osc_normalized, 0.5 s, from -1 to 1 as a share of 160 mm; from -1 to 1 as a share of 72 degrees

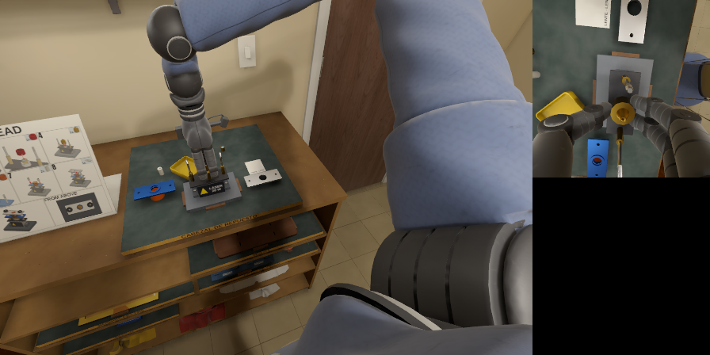R 642 -198 120, -1 0 -100, -97 24 1, 24, tips 0 -24 176, 15 22 178, -15 23 178. Base. Camera 123 -53 587, 58 -41 -70, -57 -82 0

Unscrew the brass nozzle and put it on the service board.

[0.001, 0.011, 0.000, 0.004, -0.003, 0.510, 0.88, 0.000, 0.007, -0.004, 0.000, 0.000, 0.000, 0.000, 0.000, 0.000, 0.000, 0.000, 0.000]
